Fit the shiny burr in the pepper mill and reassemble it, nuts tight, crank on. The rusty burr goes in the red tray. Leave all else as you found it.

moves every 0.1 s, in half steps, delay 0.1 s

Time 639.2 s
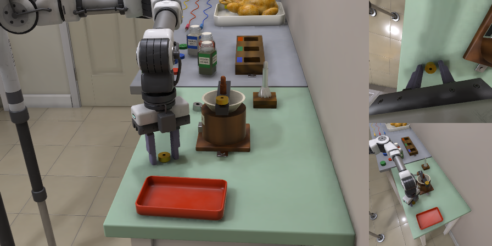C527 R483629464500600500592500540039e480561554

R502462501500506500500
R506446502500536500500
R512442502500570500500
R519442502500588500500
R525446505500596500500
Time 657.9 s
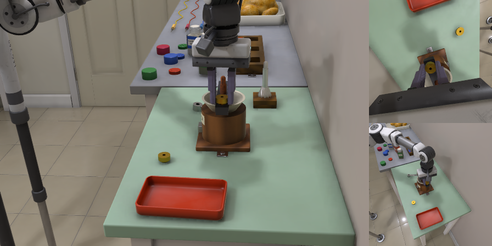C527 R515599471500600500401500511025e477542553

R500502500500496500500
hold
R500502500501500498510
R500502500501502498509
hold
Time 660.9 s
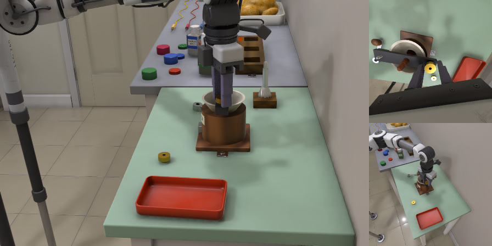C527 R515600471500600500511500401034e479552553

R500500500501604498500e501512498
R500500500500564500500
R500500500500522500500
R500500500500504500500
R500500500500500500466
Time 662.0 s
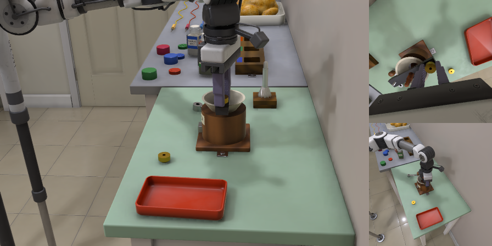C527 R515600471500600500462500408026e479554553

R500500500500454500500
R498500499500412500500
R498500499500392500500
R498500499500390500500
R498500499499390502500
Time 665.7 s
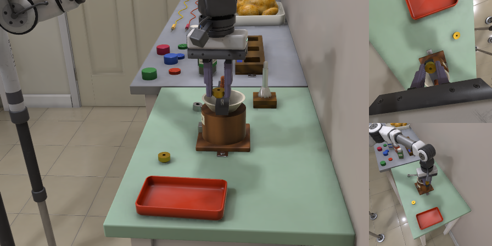C527 R511595464500600500406500533026e477541547

R471580450500568500500
R476586460500568500500
R483590470500568500500
R489588478498564499500
R494572488497546500500
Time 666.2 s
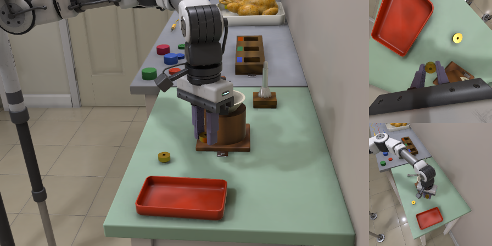C527 R505617453500600501444499583026e478554538

R497552497500528500500
R498534499500514500500
R498524499
R500512500
hold
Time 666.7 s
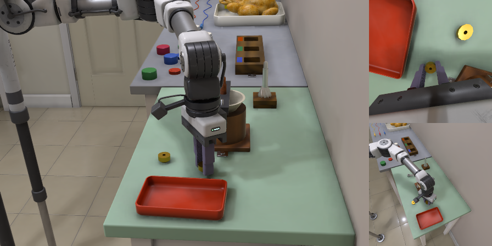C527 R504629452500600500461500592026e479559538

hold
R500502500500500500514
hold
hold
hold
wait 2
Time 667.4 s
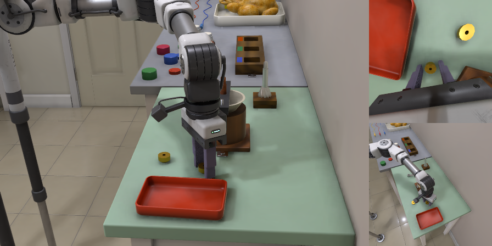C527 R504629452500600500461500592040e479559538

hold
hold
R502480501
R502458501500508500504
R502432504500538500500
R502412507500570500500
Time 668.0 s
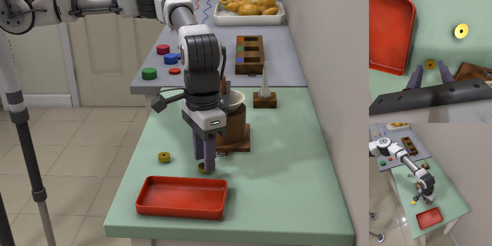C527 R504621452500600500472500596042e479555539

R506400515500588500500e497464516
R510400526500596500500
R515406538500600500500
R519412549501602498500
R525424561501602498500
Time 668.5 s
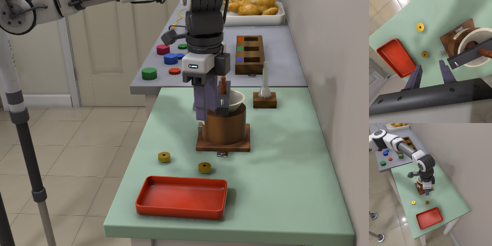C527 R507595461500600500557500582044e478545546

R530438574502600501500
R534460585502600501500
R534484587500598500500
R529516575500588500500
R521544556502570501500
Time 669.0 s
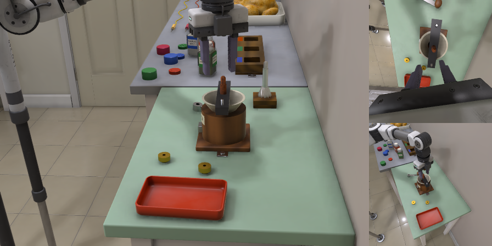C527 R515587482500600499600500506044e477544562

R512562530502540501500
R505564509
R500554500
R498544499500500500460
R500524500498500499460
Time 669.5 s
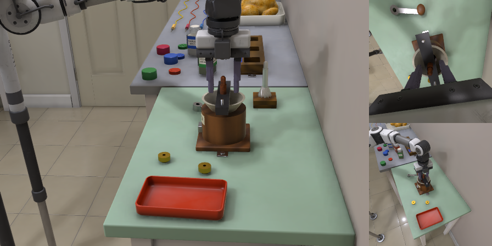C527 R517602486500600500599500488044e478552567

R500508500500500500460
R500500500
hold
R500500500500500500471
hold
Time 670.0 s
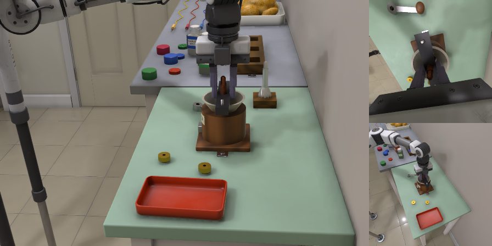C527 R517603486500600500599500488027e478553567

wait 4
R500484500
R500466500
R500452500
R500448500
R499444502501498498500
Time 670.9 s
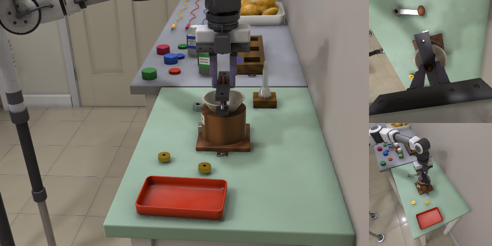C527 R517594486500600500599500488027e477548566

R492446506
R470468524500494500500e492492532
R448500545500490500500
R439534553500486500500
R438558550499486502500
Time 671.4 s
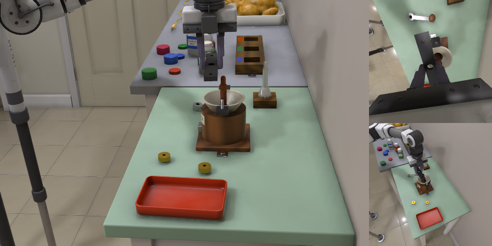C527 R507590494501600500600499496027e474546576

R442572546500488503500
R446576544500488503500
R452578540500488500500
R457582537500488500500
R462584531500486500500
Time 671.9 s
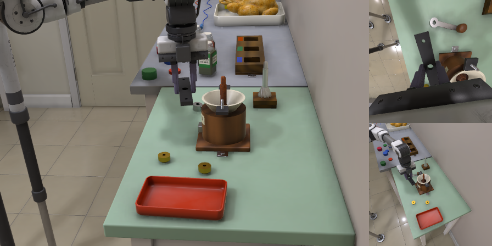C527 R493611505500600500600500507027e469556592

R470584524500488500500
R480570515499492502500
R491552508499494502500
R497534503
R499522502
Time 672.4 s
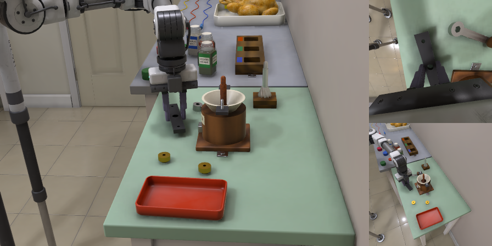C527 R488628509500600500599500515027e467564597

R500512500
hold
hold
R500502500500500500513
hold
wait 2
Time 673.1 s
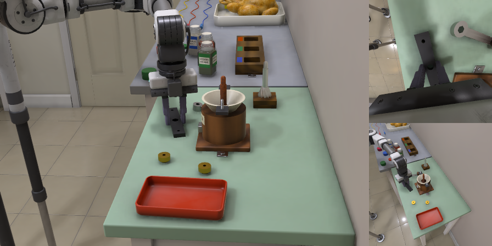C527 R488629509500600500599500515036e467565597

hold
R500500500
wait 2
R500482500e500496500
R501460498500494500494e501488498
R512436492501472498500
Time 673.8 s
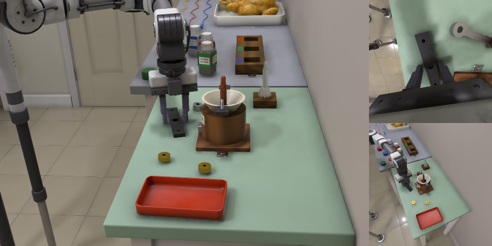C527 R488625509500600500599500516040e467564597

R522420482500450500500
R534414471500438500500
R542416464502434501500
R548420460502434501500
R555426455500434500500
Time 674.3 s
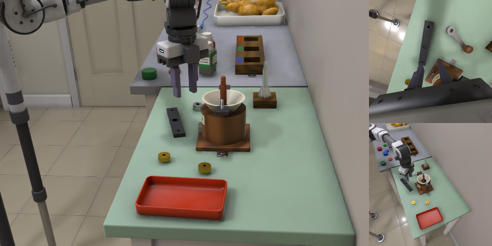C527 R498603501499600500575500566034e471551587

R559432450498434499500
R560438448498434499500
R564456447500434500500
R563482448500440500500
R539522468501462498500
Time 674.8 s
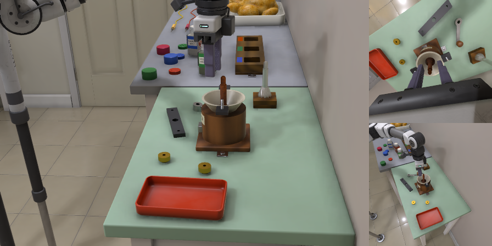C527 R515589487499600500524500597034e476543568

R514552489
R504558501
R502546501498500499466
R500526500
hold
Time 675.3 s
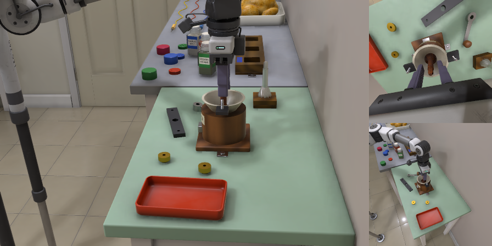C527 R517601486500600500517500598029e477548567

hold
hold
hold
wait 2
R500480500
R500456500e498486496
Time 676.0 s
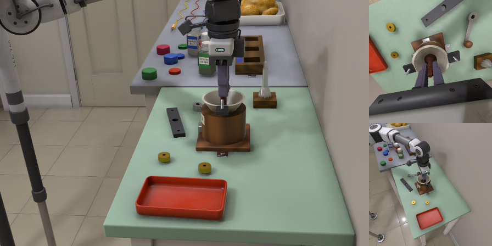C527 R517600486500600500518500598013e477547567

R500434500
R497422497500500497500
R491416482497500487500
R485420462495500475500
R473446434495500465500
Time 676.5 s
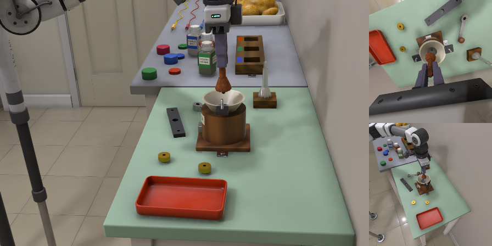C527 R515580482510600498517500598013e475537565

R461476412492502460500
R455504404490502458500
R456518405490500458500e506502445
R458528406491500457500e512524435
R458536409491500457500
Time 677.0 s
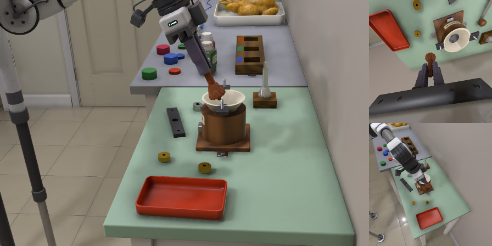C527 R505580457547588492518500598013e475534552

R458544412490500458500
R460548416490500458500
R464556421490500458500
R465564425493500458500
R469572436493500458500
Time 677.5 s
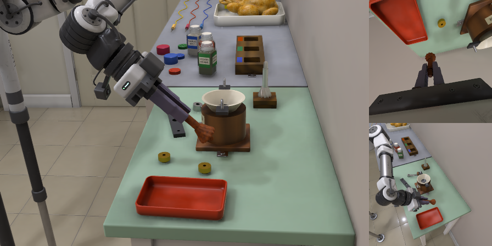C527 R495594434578561486518500598013e473538527

R476576450492500460500e475536407
R487566469493500471500
R494548485495500483500
R500526497499500492500
hold
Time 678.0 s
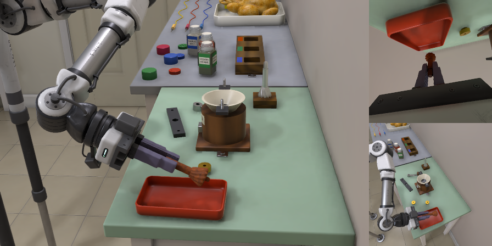C527 R491609426590541484518500598013e469547511

hold
hold
R500510500
R500522500
R500532500
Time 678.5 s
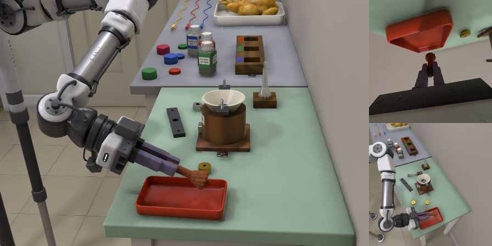C527 R491612426590541484518500598013e469548511

R500532500
R500526500
R500520500500500500521
hold
R499502502
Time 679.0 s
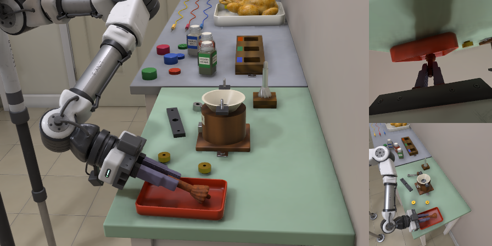C527 R491618426590541484518500598020e469552510

hold
hold
hold
hold
hold
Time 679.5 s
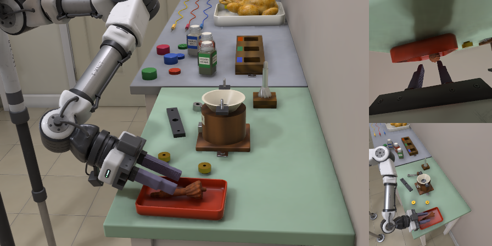C527 R491618426590541484518500598034e469552510

hold
R500480500
R502456501502500501500
R509432515506502505500e504446529
R519422531511504512503
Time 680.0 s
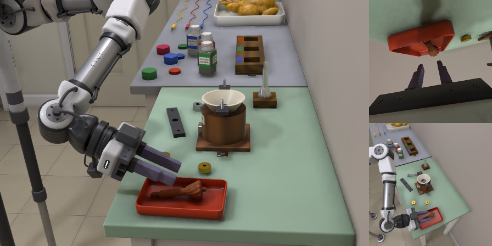C527 R492610427589542484519498598034e470546513

R531428554517508517500
R540444571524512522500e524452607
R545456584525512523500e525474618
R550466587524514525500e522496619
R552472589524514525500e516506616
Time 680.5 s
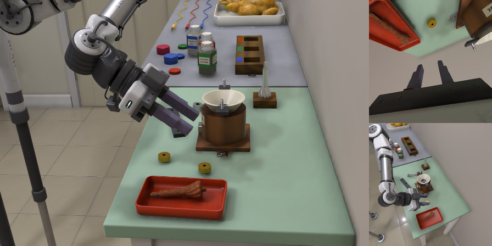C527 R502595447577562486530484594037e475536541

R552476591522514523500
R552480591522516523500
R550482590521518525500
R552486591521518525500
R551488593519518524500
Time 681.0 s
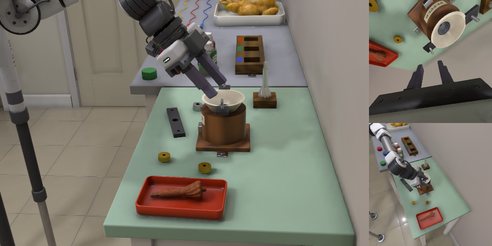C527 R516590472558581490549476584037e473533568

R551490593518520525500
R552492594517520527500
R552494594515520525500
R551496593515522525500
R551498593514522524500
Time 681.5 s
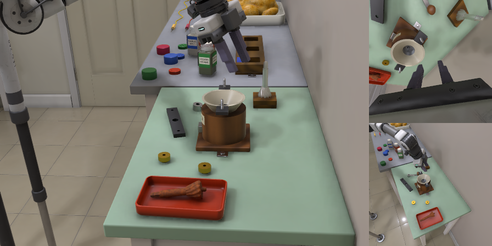C527 R529587498535594493569479569037e469536583

R552502594513522526500
R552506594513522526500
R551510593511524527500
R550520590510524526500
R545528584508522525500
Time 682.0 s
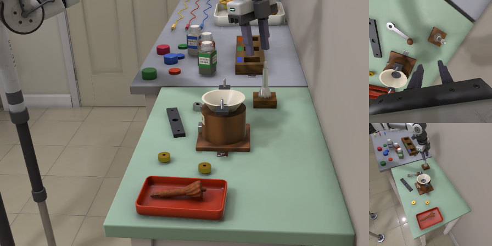C527 R543590524509600498586494551037e470541585

R533534561506514518500
R519534534504508508500
R507520513
R502506504
hold
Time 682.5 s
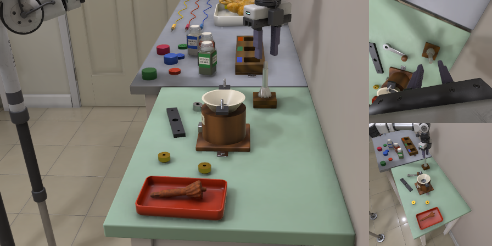C527 R547596533500600500590500544037e472545582

hold
hold
R500512503
R501524506
R501532506
R499534502
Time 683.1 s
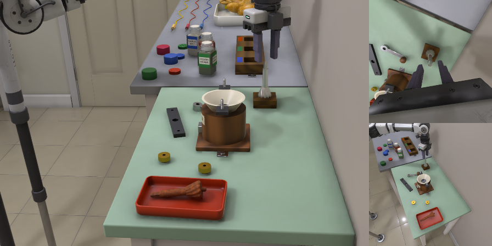C527 R547600534500600500590500544037e472547584

R498536499
R500534500
R500532500
R500528500
R500516500
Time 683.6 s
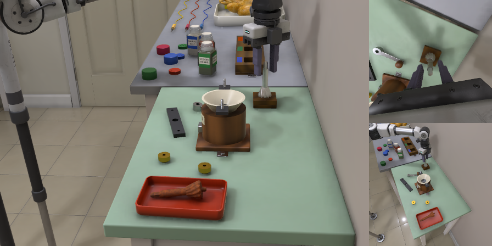C527 R547609534500600500590500544037e472551585

hold
hold
R500500500500500500463
hold
hold
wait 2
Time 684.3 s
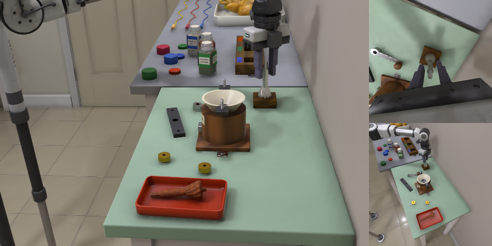C527 R547610534500600500590500544017e472552585

hold
hold
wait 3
R498484499
R497468497
R492446488
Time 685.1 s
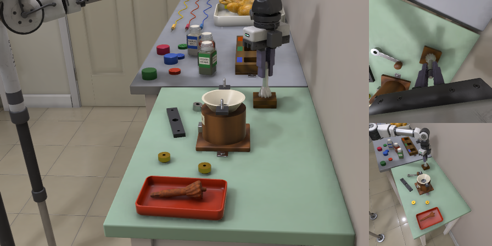C527 R547608534500600500590500544013e472550585

R483432476
R471428456
R460432442
R453440431
R450448426
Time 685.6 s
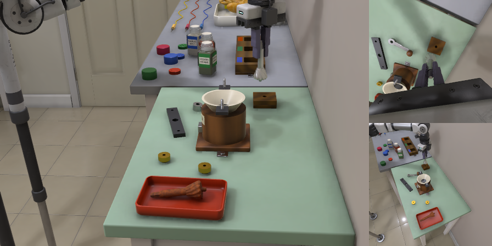C527 R540591523500600500590500544013e472541581

R445456422
R444462420
R443470418
R443480418
R445498419
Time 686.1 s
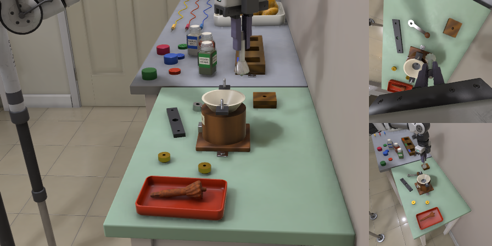C527 R525581501501600500590499544013e472534572

R448514424
R465528448
R483532476
R495522493
hold
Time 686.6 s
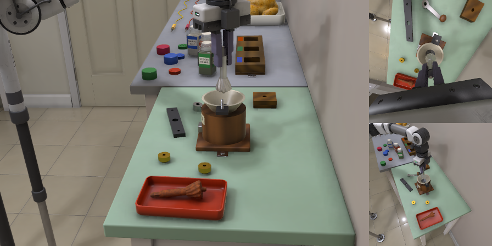C527 R516586487500600500590500544013e474536566

R500498500500498500500
hold
hold
R500514500
R500530500
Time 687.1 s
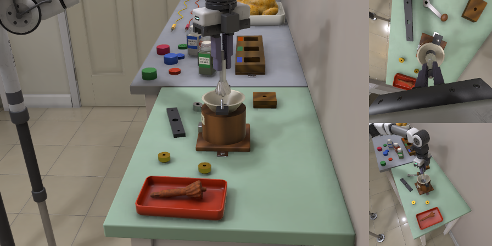C527 R516587487500600500589500545013e474537566

R500544500
R500548500
R500542500
R500530500
R500522500
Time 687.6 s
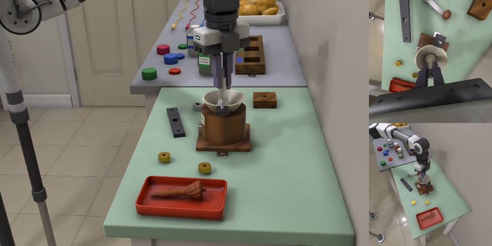C527 R516598487500600500589500545013e476542567

R500518500
R500510500
hold
hold
R500504500500502500521
hold
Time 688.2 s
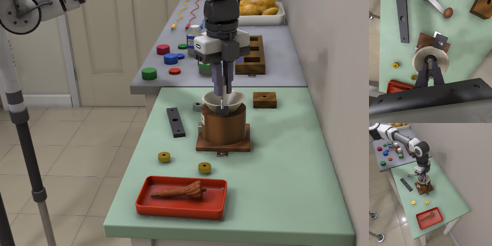C527 R516601487500600500589500545013e476543567

hold
hold
hold
hold
hold
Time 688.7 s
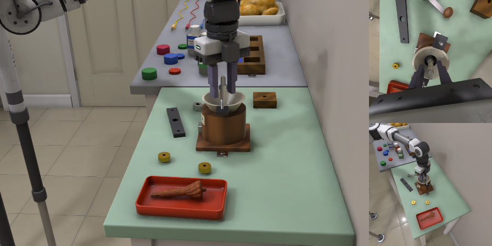C527 R516601487500600500590500544034e476543567

hold
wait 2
R500480500
R499458502
R488438508500502500500
R476438519502506501512
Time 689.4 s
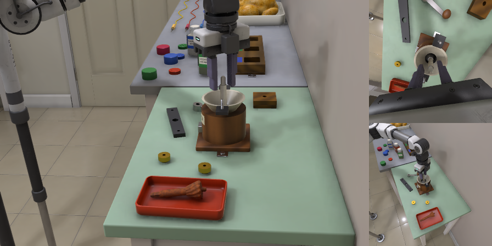C527 R515594487500600500590500544034e475539568

R456474539502510501500
R439524553500514500500
R433554557500518500500
R435566555499518502500
R441574550500518503500
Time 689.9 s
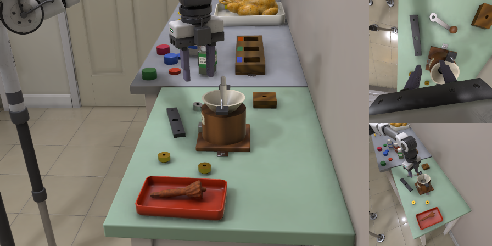C527 R500599500501600500595500531046e470540585

R446578547502518501500
R453582539500518500500
R462584531499516502500
R476570519499512502500
R488550508500508500500
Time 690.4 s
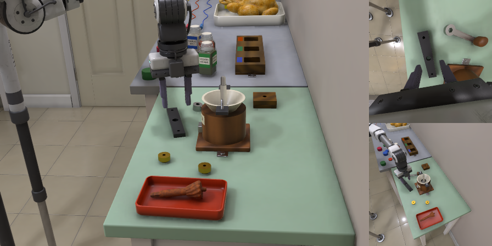C527 R489620509500600500599500516046e467550596

R495526503
hold
hold
hold
hold
R503510500
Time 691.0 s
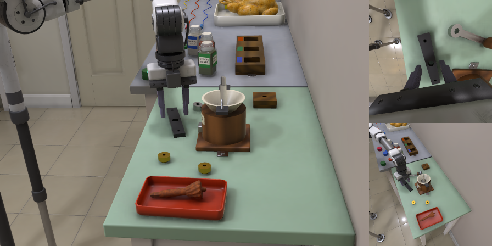C527 R488623509500600500599500515046e467551596

R502522501
R500526500
R500522500
R500514500
R500506500
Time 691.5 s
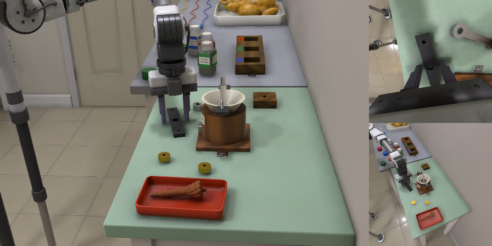C527 R488629509500600500599500515046e467554596

hold
R500500500500500500460
R500500500500500500460
R500500500500500500460
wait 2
R500500500500500500464
hold
